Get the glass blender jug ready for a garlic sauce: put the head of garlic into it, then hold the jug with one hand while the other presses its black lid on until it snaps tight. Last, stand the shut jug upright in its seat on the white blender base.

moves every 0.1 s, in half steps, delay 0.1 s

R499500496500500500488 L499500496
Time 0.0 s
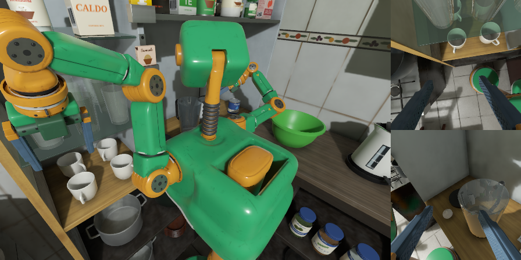C533 R517580441417551478491525596080e586579418 L436565318476595520575505565080e474534342

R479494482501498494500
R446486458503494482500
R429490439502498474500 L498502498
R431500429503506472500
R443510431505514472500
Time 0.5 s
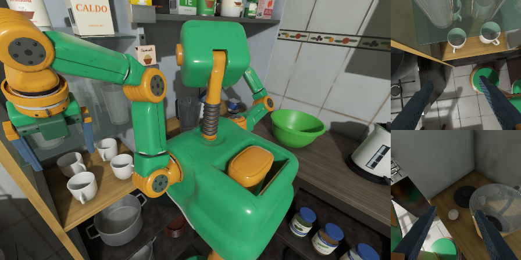C533 R507578431426564478493525597068e579580427 L436565318476595520575505566080e474534342

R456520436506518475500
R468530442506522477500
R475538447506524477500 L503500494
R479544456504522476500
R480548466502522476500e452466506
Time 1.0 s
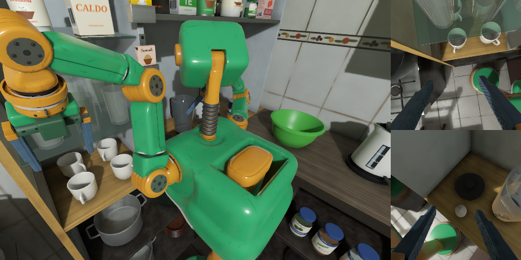C533 R496587416442582497518517597068e557577439 L436565317476595520575505566080e474534342

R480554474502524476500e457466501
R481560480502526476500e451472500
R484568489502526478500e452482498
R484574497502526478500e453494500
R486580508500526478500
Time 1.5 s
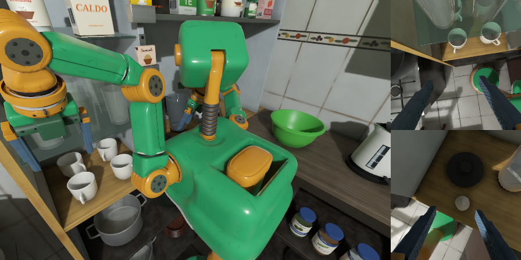C533 R490606411466593512546505589068e541569440 L435565317476595520575505566080e474534342

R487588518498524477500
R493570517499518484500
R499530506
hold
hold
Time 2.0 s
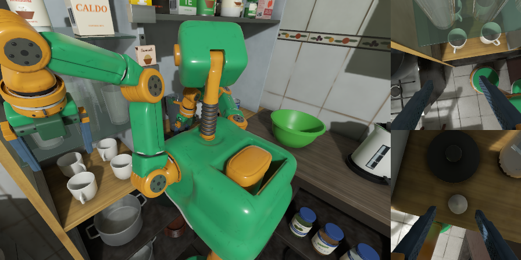C533 R487619414479597515557500582068e534574440 L435566318477595520575505565080e474534342

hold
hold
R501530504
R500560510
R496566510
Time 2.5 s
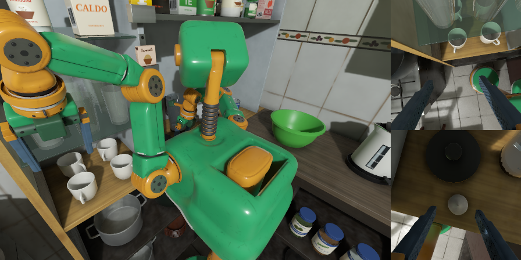C533 R488624415479597515557500582068e535576441 L435565317477595520575505565080e474534342

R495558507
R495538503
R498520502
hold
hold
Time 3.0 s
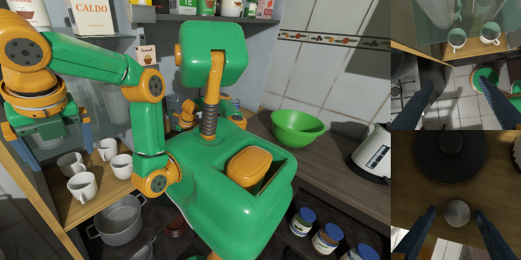C533 R486635417479597515557500582068e536584442 L436565317477595520575505565080e474534342

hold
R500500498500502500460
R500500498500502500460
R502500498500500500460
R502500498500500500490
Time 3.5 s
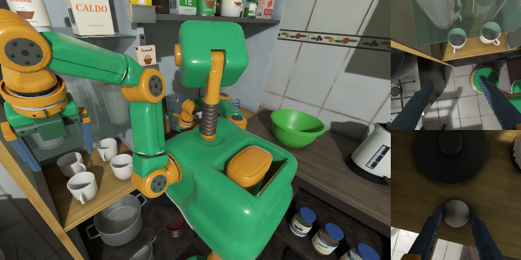C533 R486635417479597515558500582045e535584442 L435565317477595520575505565080e474534342

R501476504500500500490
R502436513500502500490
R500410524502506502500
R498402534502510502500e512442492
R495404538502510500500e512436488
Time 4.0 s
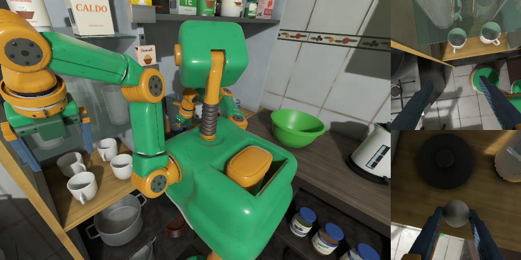C533 R486620421479596516560500580045e537578441 L436565317477595520575505565080e474534342

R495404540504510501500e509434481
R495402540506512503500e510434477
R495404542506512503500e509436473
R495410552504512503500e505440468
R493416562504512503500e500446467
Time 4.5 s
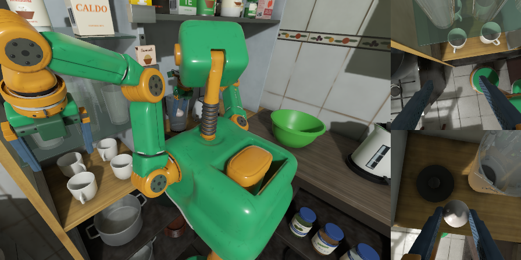C533 R484594432480596519568500573045e540560436 L436566317476595520575505565080e474533342

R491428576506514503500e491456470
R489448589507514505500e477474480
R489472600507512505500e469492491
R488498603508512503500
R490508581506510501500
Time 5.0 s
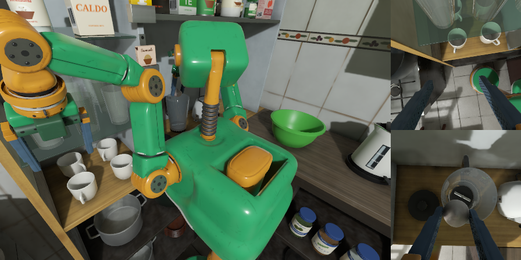C533 R480581458480595522576501564045e533552430 L436565317476595520575505565080e474534342

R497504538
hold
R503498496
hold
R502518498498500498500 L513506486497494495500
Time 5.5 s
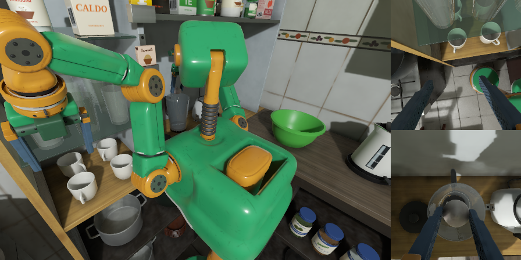C533 R480582463480595525578500563045e531552430 L436565317476595520575505565080e474534342

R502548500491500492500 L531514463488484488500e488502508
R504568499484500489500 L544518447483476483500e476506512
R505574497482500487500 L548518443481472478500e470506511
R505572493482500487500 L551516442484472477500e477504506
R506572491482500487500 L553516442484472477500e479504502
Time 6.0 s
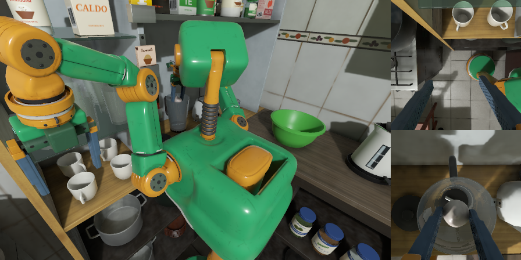C533 R480597464489598514578500563045e529558433 L445569307487599506562503578080e471534343

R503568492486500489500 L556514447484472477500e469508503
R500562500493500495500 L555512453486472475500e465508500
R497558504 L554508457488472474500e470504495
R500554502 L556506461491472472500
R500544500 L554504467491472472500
